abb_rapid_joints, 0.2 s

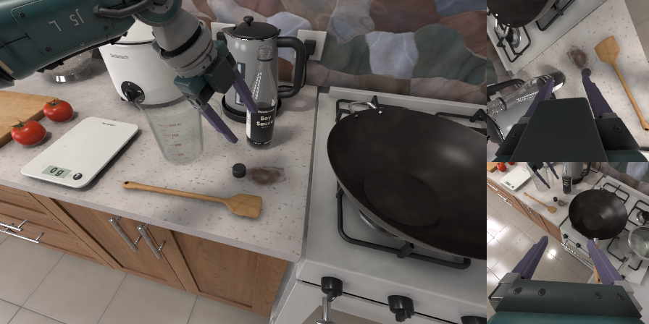R joints 45 40 -31 113 -93 88 -23, 338 -69 353, 9 66 -75, 98 -20 -6, 80. L joints -18 32 21 109 -139 71 103, 307 368 146, 47 -2 -88, -83 -35 -44, 58. Torso joints 809. Camera 140 70 395, 35 60 -72, 87 -50 0
T_ROB_R: MoveAbsJ [44.8,40.1,-30.5,112.9,-92.6,87.9,-23.3], vmax, fine, tool0;
T_ROB_R: g_MoveTo 80.0;
T_ROB_L: MoveAbsJ [-18.3,31.6,21.0,109.2,-139.4,71.0,103.3], vmax, fine, tool0;
T_ROB_L: g_MoveTo 58.0;
Set_torso [809.1];

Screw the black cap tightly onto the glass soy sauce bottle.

T_ROB_R: MoveAbsJ [44.8,40.0,-30.5,112.8,-92.6,87.9,-23.4], vmax, fine, tool0;
T_ROB_L: MoveAbsJ [-5.2,28.7,15.1,94.6,-147.1,80.4,120.1], vmax, fine, tool0;
T_ROB_L: g_MoveTo 55.0;
